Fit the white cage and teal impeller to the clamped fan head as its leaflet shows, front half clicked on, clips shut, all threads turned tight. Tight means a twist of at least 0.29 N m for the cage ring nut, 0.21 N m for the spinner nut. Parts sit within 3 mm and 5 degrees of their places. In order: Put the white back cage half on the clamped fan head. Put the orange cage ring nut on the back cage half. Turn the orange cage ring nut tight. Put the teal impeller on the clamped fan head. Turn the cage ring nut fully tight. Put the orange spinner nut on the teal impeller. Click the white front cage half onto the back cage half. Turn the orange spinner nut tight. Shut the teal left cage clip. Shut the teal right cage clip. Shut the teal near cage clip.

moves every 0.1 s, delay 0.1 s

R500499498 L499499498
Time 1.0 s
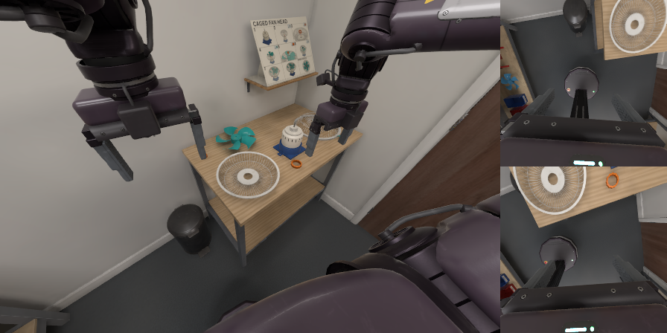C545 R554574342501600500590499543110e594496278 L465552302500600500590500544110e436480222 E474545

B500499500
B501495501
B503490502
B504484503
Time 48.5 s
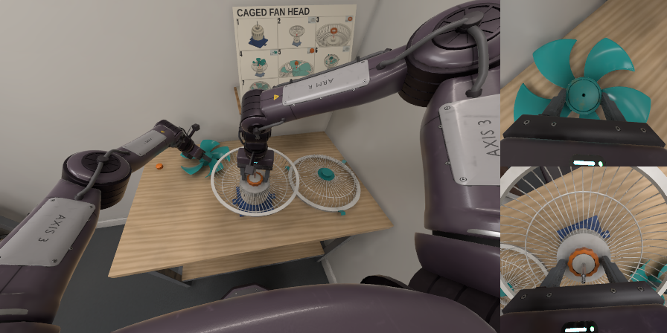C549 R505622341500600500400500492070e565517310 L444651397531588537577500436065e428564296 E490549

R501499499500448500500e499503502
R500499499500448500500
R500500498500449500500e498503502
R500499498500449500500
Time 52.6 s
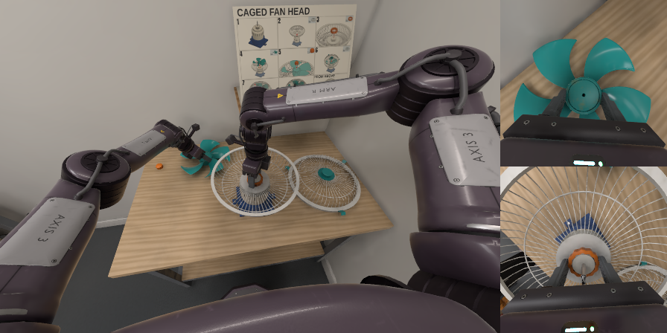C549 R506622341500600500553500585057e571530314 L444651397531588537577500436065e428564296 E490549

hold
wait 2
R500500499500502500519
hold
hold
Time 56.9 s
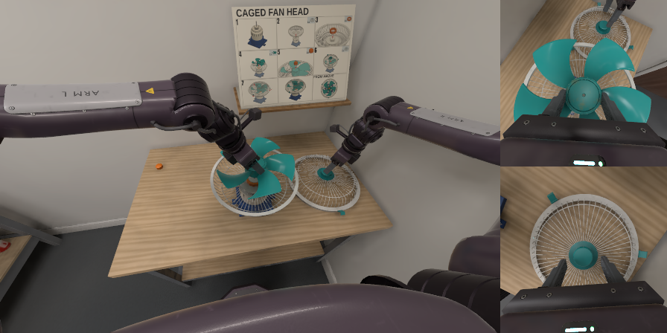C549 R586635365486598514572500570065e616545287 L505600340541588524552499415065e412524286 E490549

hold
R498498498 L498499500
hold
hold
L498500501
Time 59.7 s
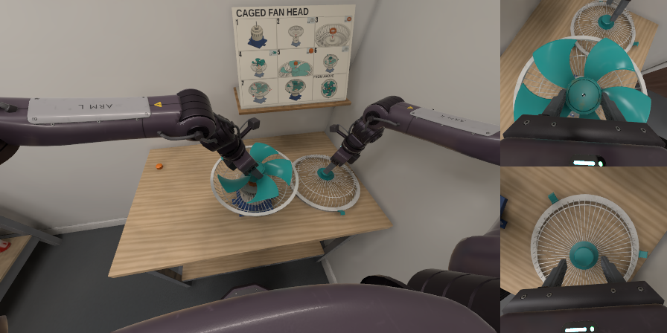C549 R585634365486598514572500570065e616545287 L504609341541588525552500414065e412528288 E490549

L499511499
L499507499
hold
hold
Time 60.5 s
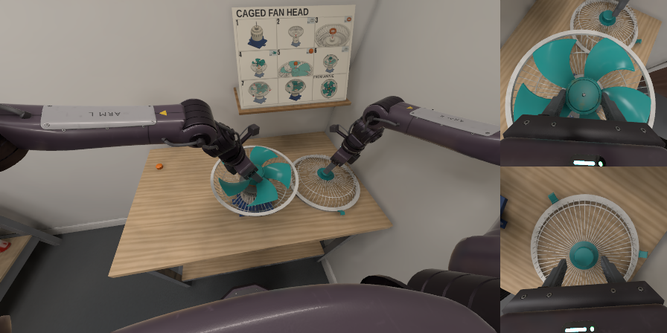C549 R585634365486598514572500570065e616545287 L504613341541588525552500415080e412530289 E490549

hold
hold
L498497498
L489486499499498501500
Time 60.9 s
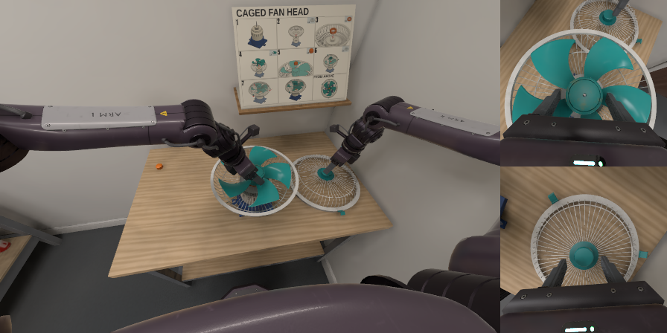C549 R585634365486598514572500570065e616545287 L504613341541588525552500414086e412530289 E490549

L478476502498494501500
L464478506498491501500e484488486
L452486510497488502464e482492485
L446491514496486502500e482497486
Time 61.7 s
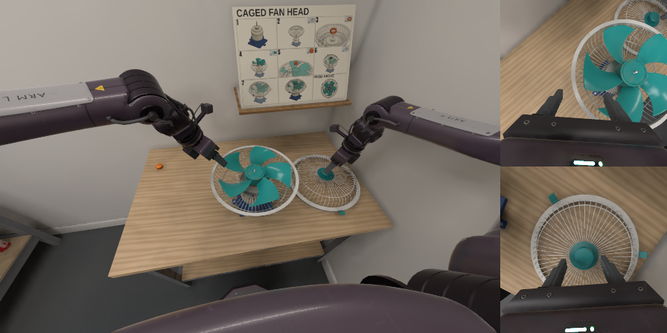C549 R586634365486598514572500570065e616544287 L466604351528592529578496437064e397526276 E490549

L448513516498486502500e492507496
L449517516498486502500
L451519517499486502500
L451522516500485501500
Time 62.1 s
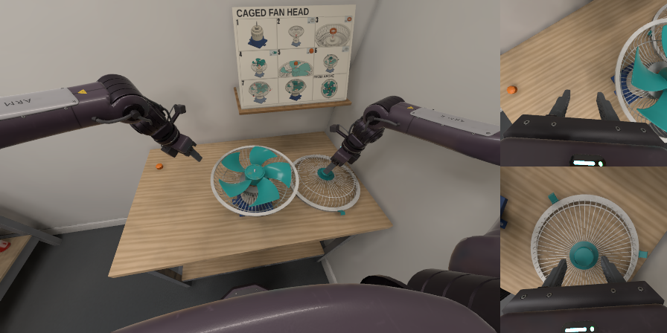C549 R586634365486598514572500570065e616545287 L444611359519593531590497456050e393530274 E490549

L452523516500485501500
L453524516500485502500e501511505
L454525516500486502500e503512507
L455525516501485501500e503515508
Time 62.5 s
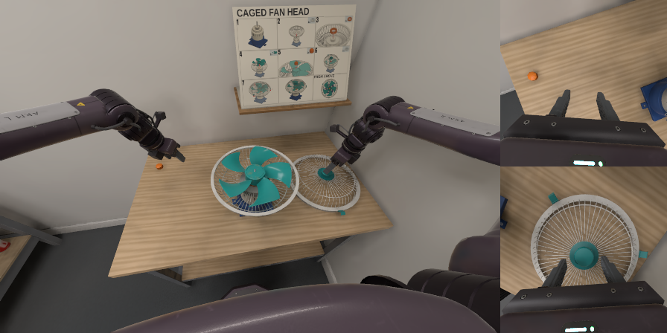C549 R586634365486598514572500570065e617544287 L423622367510594534597498477050e392535275 E490549

L454526516501485501500
L454526516502485501500
L455527516502485501500
L459525516502486500500
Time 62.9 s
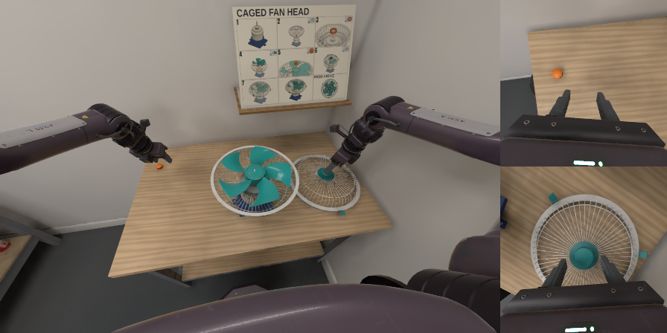C549 R586634365486598514572500570065e617545287 L403635374500593537600500500050e393544278 E490549

L464523514502488500500
R500499499 L474520511502490501500
L484516508502493501500
L492509504501496500500
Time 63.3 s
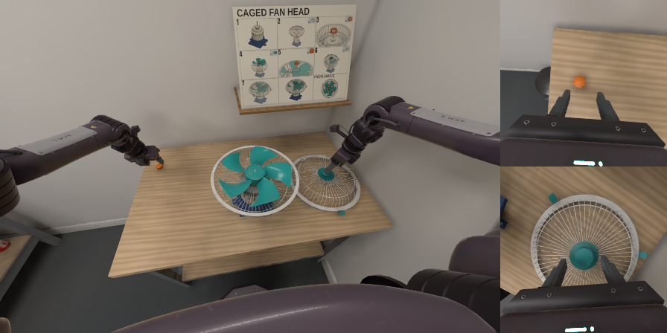C549 R586634365486598514572500569065e617544287 L391644380494592538599500515050e397552282 E490549

L497503501
hold
hold
L499499498
hold
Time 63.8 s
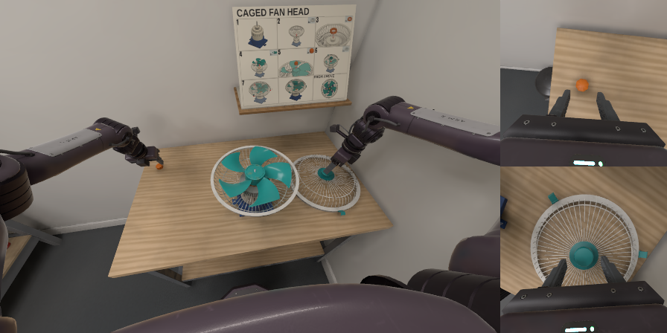C549 R586634365486598514572500570065e617544287 L390645381494592538599500517050e398553283 E490549

L500500499501499500500
L500503500501494500500
L499505501500490500500
L499506503500488500500
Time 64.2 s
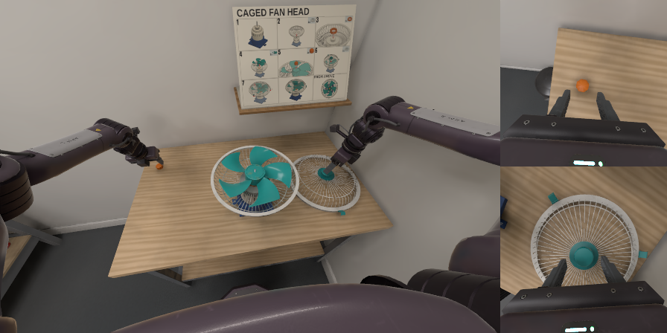C549 R586634365486598514572500570065e617545287 L390646381491592538597500523050e400554284 E490549

L499508503500488500500
L498511504500488501500
L497514505500490501500
L497515505501494500500
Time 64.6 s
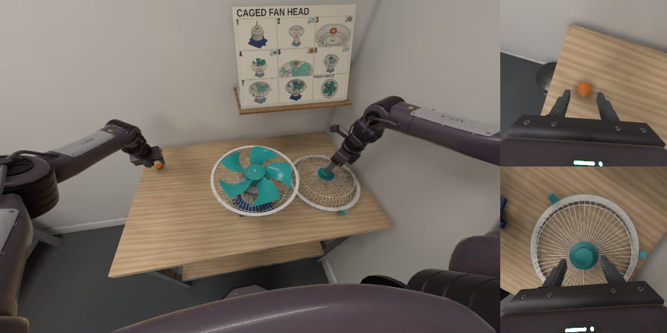C549 R586634365486598514572500570065e617544287 L389651384484592536592500540050e407560289 E490549

L497514504501498500460
L498509502500500500460
L500504499500500500460
L500500497
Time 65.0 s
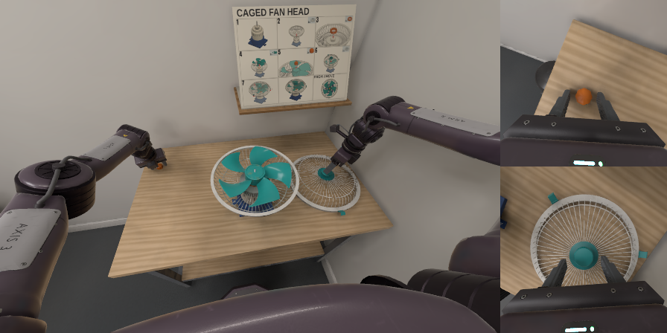C549 R586634365486598514572500570065e617544287 L388656386483592535590500543045e415566292 E490549

L500499496501500500462
hold
L499498497500500500500
hold
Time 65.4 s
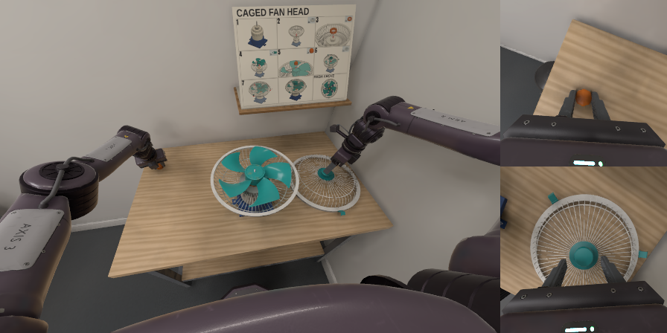C549 R586634365486598514572500570065e617544287 L388656386483592536590500543029e415566292 E490549

hold
L500499496
hold
hold
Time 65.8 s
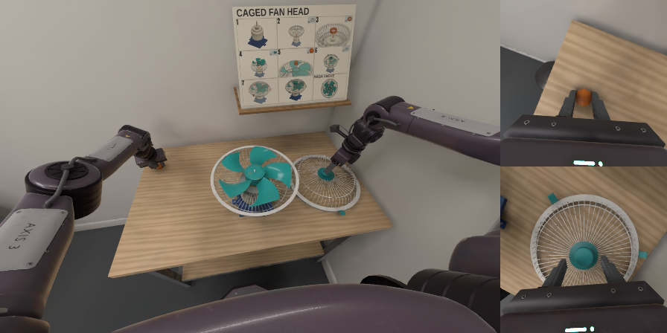C549 R586634365486598514572500570065e617544287 L388656387483592536590500543029e415566292 E490549

hold
hold
L501498494
hold
hold
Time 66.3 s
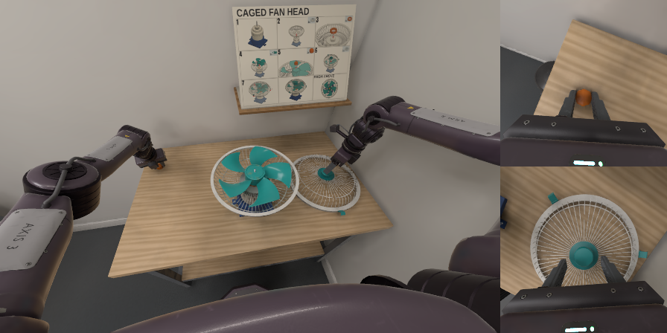C549 R586634365486598514572500570065e617544287 L388656386483592536590500543029e413565291 E490549

hold
hold
L508485494499503500500e491484497
L517470490499507500500
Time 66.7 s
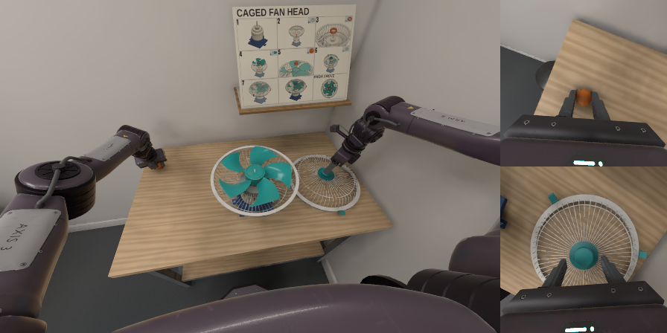C549 R586634365486598514572500569065e617544287 L390654385484592536591500541029e410561290 E490549

L525465485498510500500
L534467483497511499500
L539468483497512499500
L542470483498513499500
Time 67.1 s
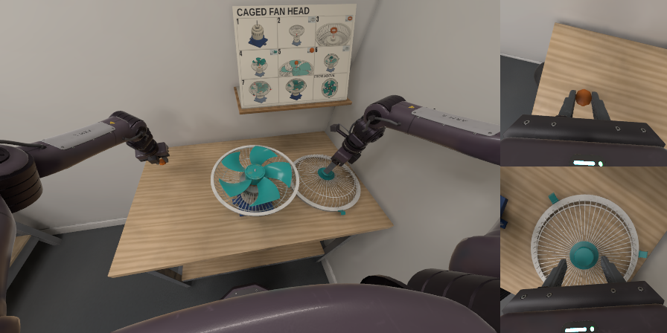C549 R586634365486598514572500570065e617544287 L404639380490593535597501526029e400548285 E490549

L542472483498513499500e496479495
L542472482498513499500e500480498
L542472482498513500500e502481498
L542473482499513500500
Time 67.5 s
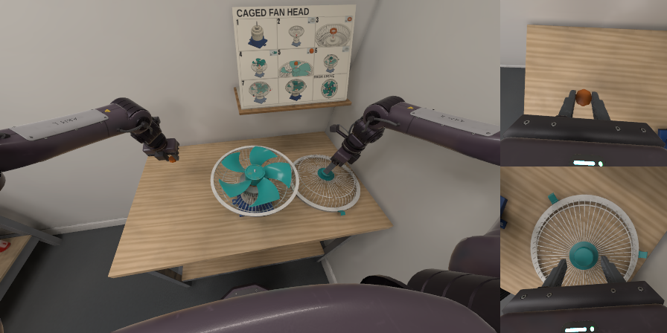C549 R586634365486598514572500570065e617545287 L422627372497594534600501506029e398539282 E490549

L542473482499512499500
L542474482499512499500
L544475482499513499500
L544477481499513499500e509487503
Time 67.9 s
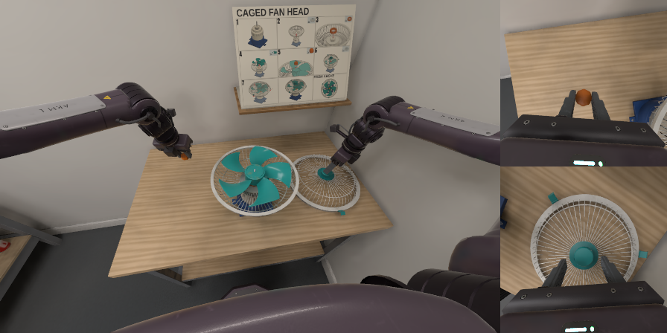C549 R586634365486598514572500570065e617544287 L442616365504594533599500487029e399533281 E490549

L544478481500513499500e510487503
L545479481501513499500e511489504
L545480481501512499500e513490506
L545481481501512499500
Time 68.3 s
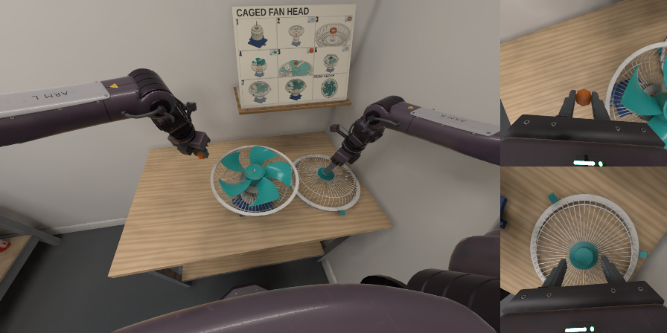C549 R586634365486598514572500570065e616544287 L462606357511594533595500468029e402527282 E490549

L546485480500513499500
L547487481501513499500
L547489481502512499500e520493509
L548491480502512499500e522493509
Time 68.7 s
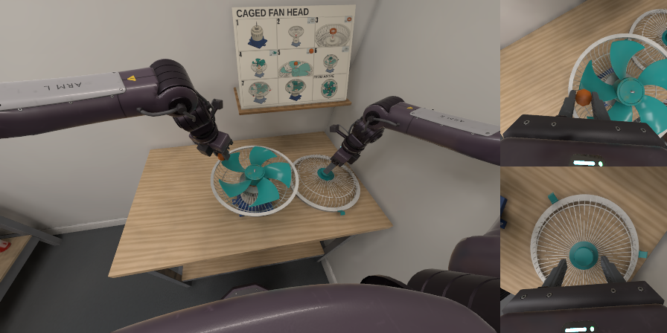C549 R586635365486598514572500570065e616545287 L483601349518593531587499450029e409524285 E490549

L547495479502512499500e522497510
L544499481502512499500e522500510
L535506485502510499500e518503509
L525511489501508499500
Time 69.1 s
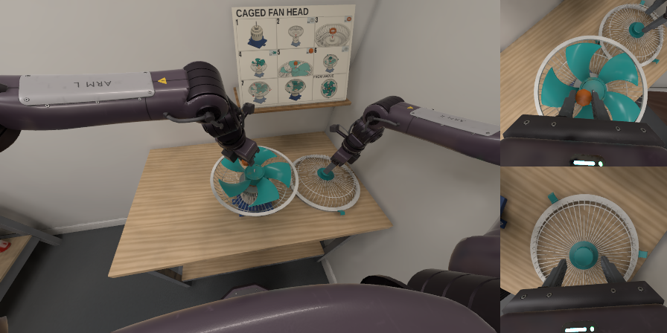C549 R585634365486598514572500569065e616544287 L501601342524592530577501436029e418523289 E490549

L512509493
L502505497
L499503499
L499502499
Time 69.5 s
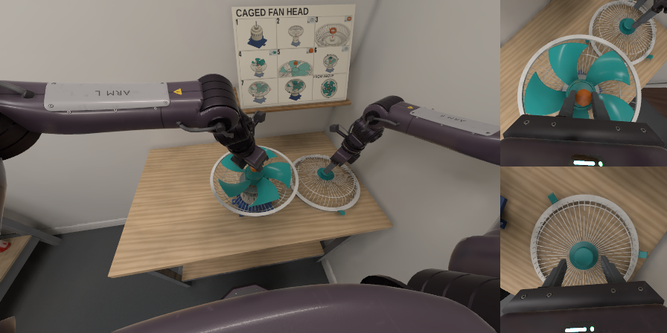C549 R585634365486598514572500570065e616544287 L505604340526592529575500433029e420525290 E490549

hold
hold
hold
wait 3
L498499500
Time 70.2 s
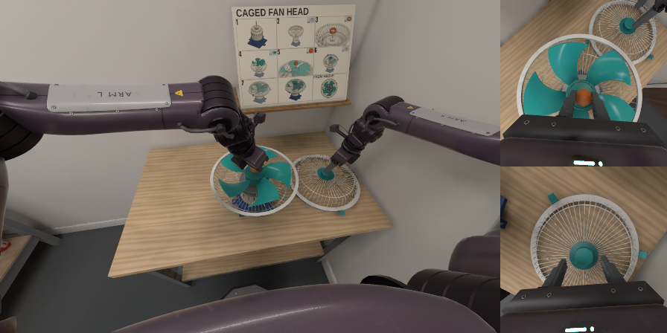C549 R585634365486598514572500570065e616544287 L505604340526592529575500433029e420525290 E490549

L497500501
L498500500
hold
hold
R499509499 L499499499
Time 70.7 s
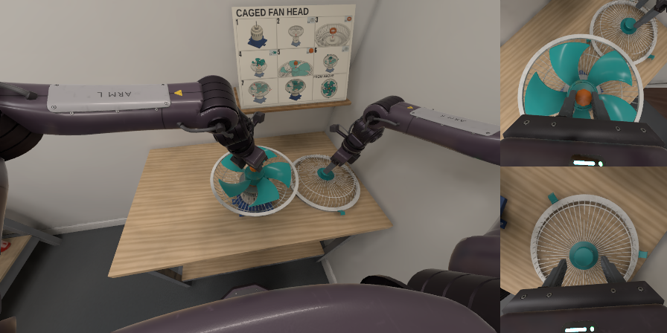C549 R585634365486598514572500570065e616544287 L505605341526592529575500433029e420525290 E490549

R498519499 L498500500501500499500
R498521499 L498504500
R498517500501500500460 L499507499
R499510499501500500460 L499507499
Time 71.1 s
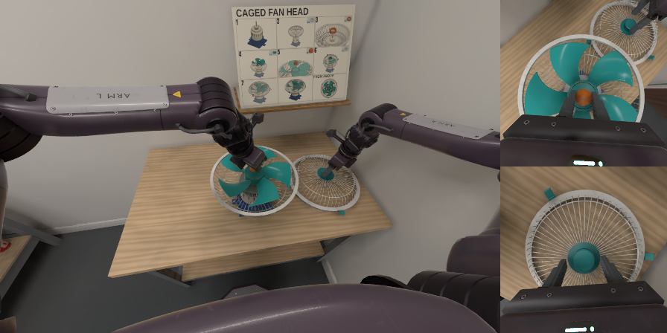C549 R585642366486598514572500570065e615547289 L504606341527592530575500433029e419527291 E490549

R499504498501500500460 L499506499
hold
R499499499500500500500
R499498499500500500460 L498499498
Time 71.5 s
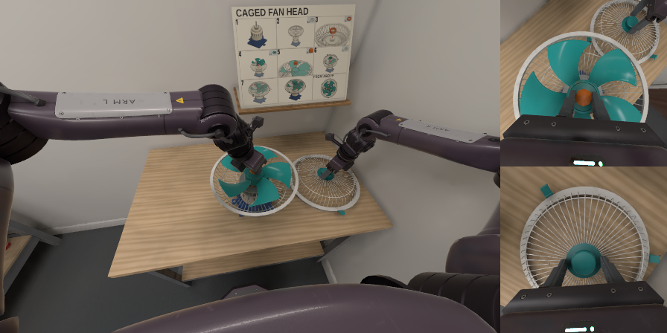C549 R585644366486598515572500570050e615548289 L504608341527592530575500433029e419528291 E490549

R499499499500500500460
R499498499500500500490
R499499499500500500490
R499499498500500500490
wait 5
L498499498500500500515
hold
hold
hold
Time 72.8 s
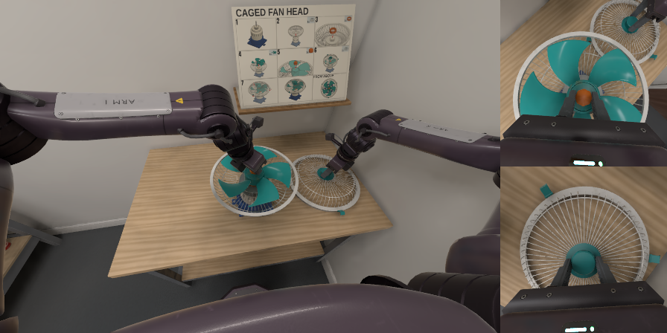C549 R585644366486598515572500569045e615548289 L504608341527591530574500433029e419528291 E490549

hold
hold
hold
hold
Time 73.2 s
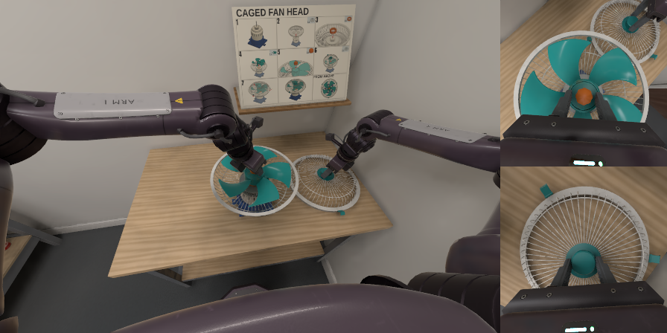C549 R585644366486598515572500569045e615548289 L504608341527592530575500433044e419528291 E490549

L500500499497500503500
L499501499492500508500
L499501498488500511500
L499500498487500512500
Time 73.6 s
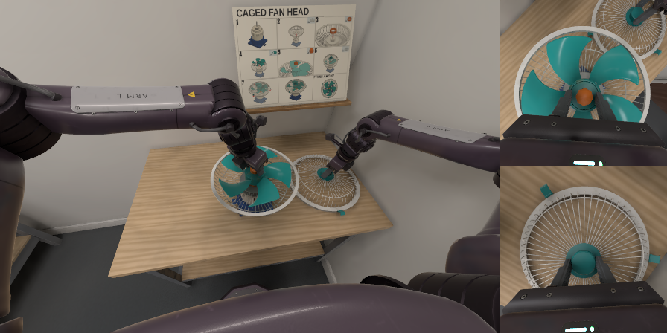C549 R585644366486598515572500569045e615548289 L504609341517596520575500433044e428526293 E490549

L499499498487500512500e547490503
L498500497486500512500e552488499
L498499498490500509500
L499498499496501504500
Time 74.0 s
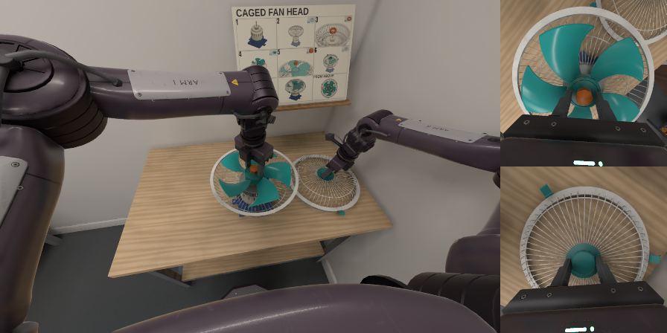C549 R585644366486598515572500569045e615548289 L504609341501600501574500433044e446522293 E490549

L498499498499501501460
L498499498500500500460
L499500498500500500460
hold
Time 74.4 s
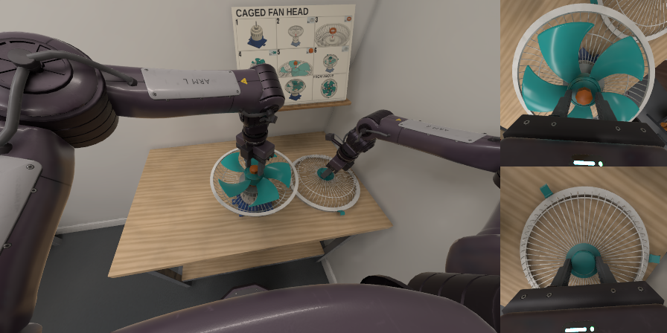C549 R585644366486598515572500569045e615548289 L504609341500600500574500433032e448522293 E490549

L499500498501500500468
hold
hold
hold
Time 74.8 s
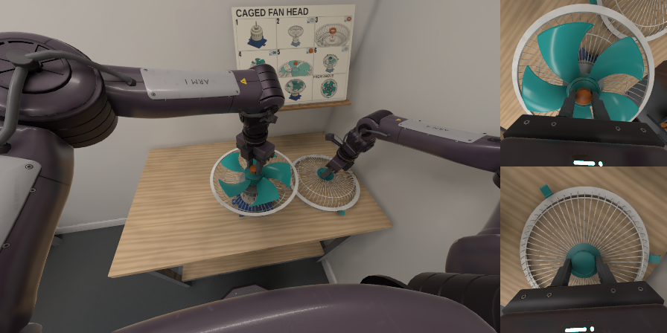C549 R585644366486598515572500569045e615548289 L504609341500600500574500433029e447522293 E490549

hold
L499500499500523500500
L499500499500546500500e511489494
L499500499501553501500
L499500499501553501500
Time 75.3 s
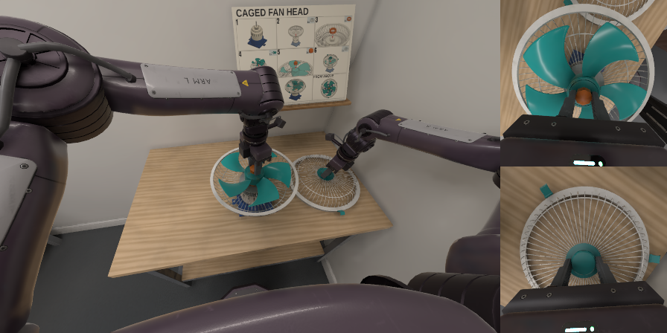C549 R585644366486598515572500569045e615548289 L504608341500600500528500404029e449517291 E490549

L499500500501553500500
L499500500501554500500e511488492
L499500500501554500500
L499500500501553500500e507496497
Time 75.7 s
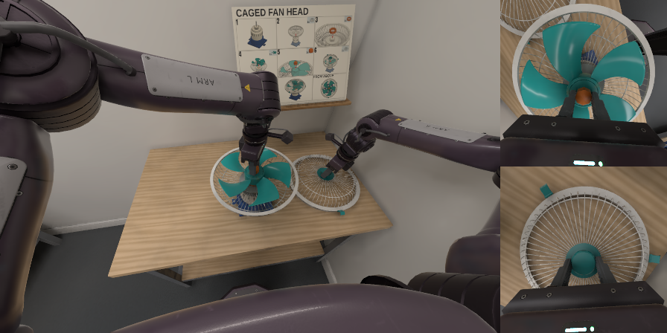C549 R585644366486598515572500569045e615548289 L504609341500600500449500414029e453512288 E490549

L499500500501553500500e503502501
L499500500501554500500e503502501
L499500500501554500500e503502501
L499500500501553500500e502503502
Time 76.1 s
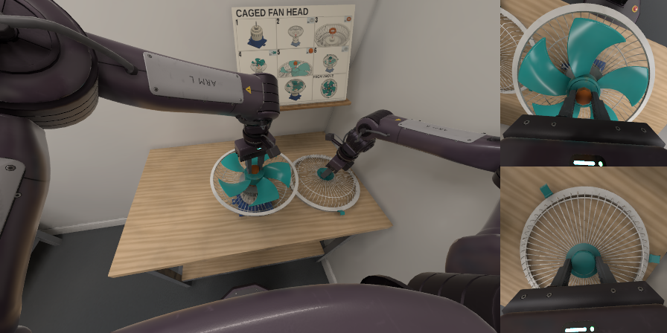C549 R585644366486598515572500570045e615548289 L504609341500600500402500479029e453512287 E490549

L500501500501553499500e502504502
L500501500500553499500e502503501
L500501500500553500500e502503501
L500501500501554499500e502502501
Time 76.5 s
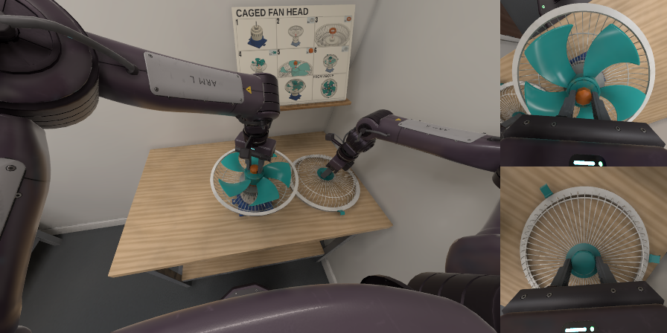C549 R585644366486598515572500570045e615548290 L504609341499600500417500556029e453512288 E490549

L500501500500554499500e501502501
L500501499500553500500e502503502
L500501499500553500500e502503502
L500501499500554499500e502503501
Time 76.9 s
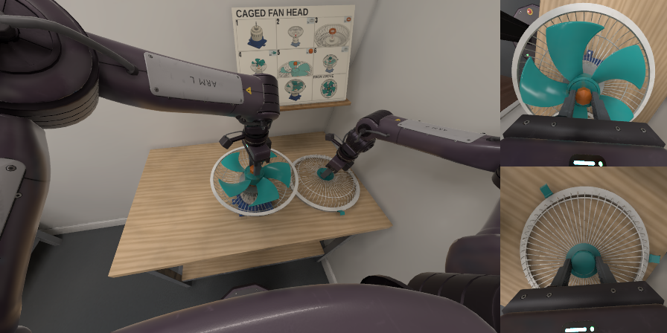C549 R585645366486598515572500570045e615548290 L504609341500600500484500599029e453511287 E490549

L500501499500554499500e502503501
L500501499500554500500e502504502
L500501499500553500500
L500501499500550500515
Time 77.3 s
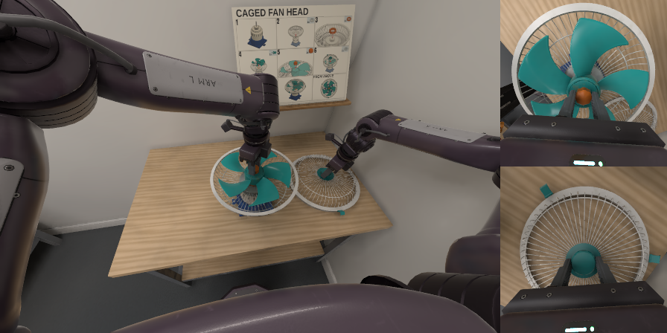C549 R585644366486598515572500569045e615548289 L504609341500600500562500579029e454511287 E490549

L500501499500533500500
L500501499500514500500
L499501499500505500500
L499499498
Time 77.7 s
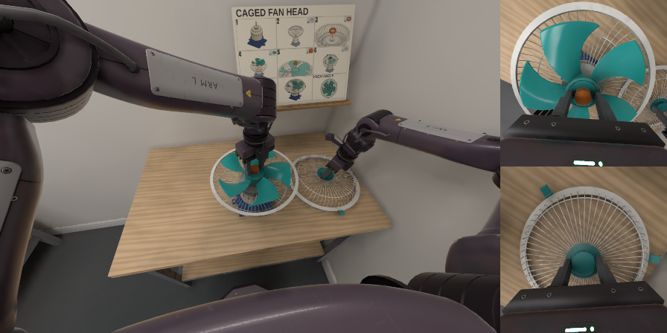C549 R585644366486598515572500570045e615548289 L504609341500600500583500555044e455509285 E490549

hold
hold
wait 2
L499499499500478500500
L499500499500456500500e492515511
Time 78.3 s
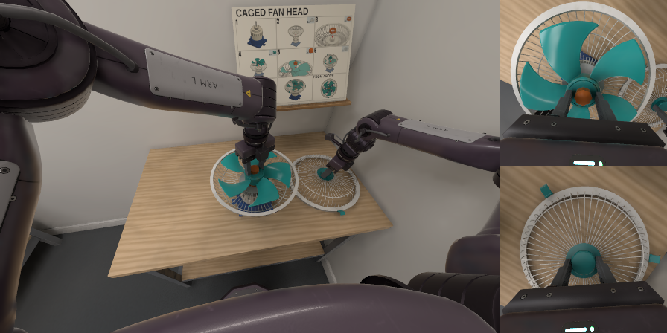C549 R585644366486598515572500570045e615548289 L504609341500600500581500559044e455509286 E490549

L499500498500449500500
L498499498500448500500
L499499499501449500500
L499500499501449500500
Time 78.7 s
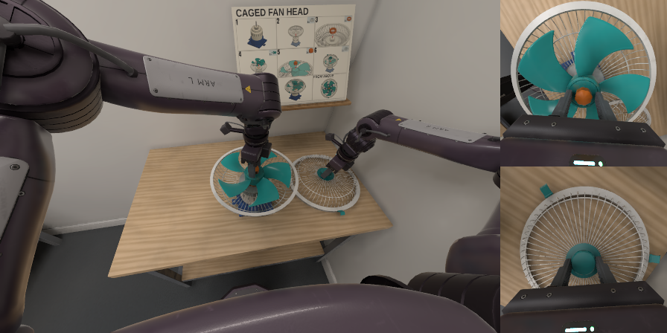C549 R585644366486598515572500570045e615548289 L504609341500600500516500599044e450516290 E490549

L499500498500449500500
L499499498500448500500
L499499498500448500500
L499500498500449500500e502507503
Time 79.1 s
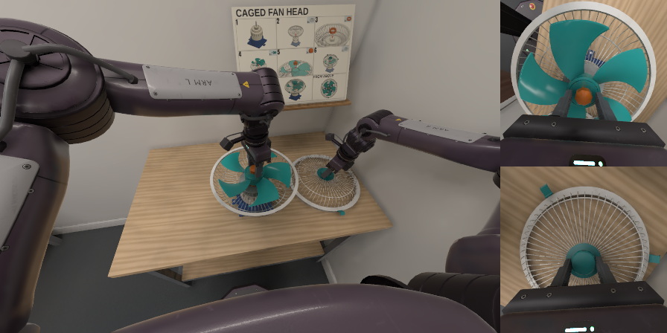C549 R585644366486598515572500569045e615548289 L504609341500600500441500581044e448522293 E490549

L499500499500449500500e504501500
L500499498500449500500e504501500
L499499498500449500500e503502500
L499500498500449500500e503501500
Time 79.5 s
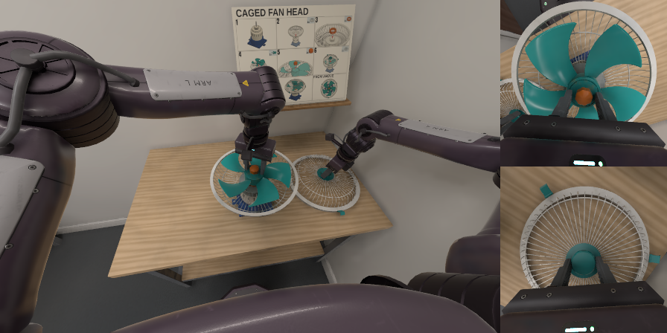C549 R585645366486598515572500570045e615548289 L504609341500600500401500515044e448522293 E490549

L499500499500448500500e502502500
L499499499500448500500e502502500
L499499498500449500500e503501500
L499499498500449500500e503503501
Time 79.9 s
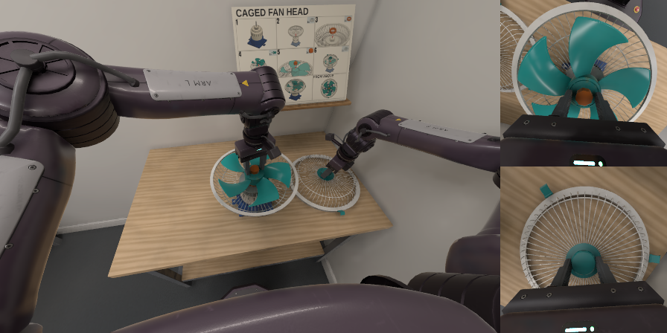C549 R585644366486598515572500570045e615548289 L504609341500600500420500441044e448521293 E490549

L499500498500448500500e503503501
L499500499500449500500e503500499
L499499499500449500500e504499499
L499499498500448500500e504503501
